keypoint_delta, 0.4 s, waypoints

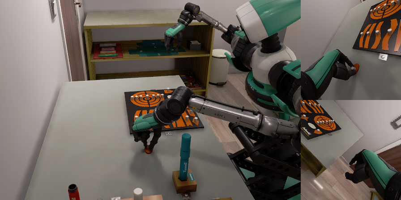R 116 435 1314, 0 100 0, -92 0 -40, 15, tips 15 25 124, 15 68 125, 6 44 74, -9 40 65, -21 39 59. L -6 527 669, -1 100 0, 85 0 -53, 0, tips 15 -36 124, 16 -57 126, 6 -44 68, -10 -40 60, -21 -39 54. Base. Camera 550, 0 48 88, 100 0 0

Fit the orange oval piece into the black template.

R500500500504500502496500498t500500500i500500500m500500500r500499500l500500500 L503475509t501490497i501510497m500499496r500498497l500499499 B500500500
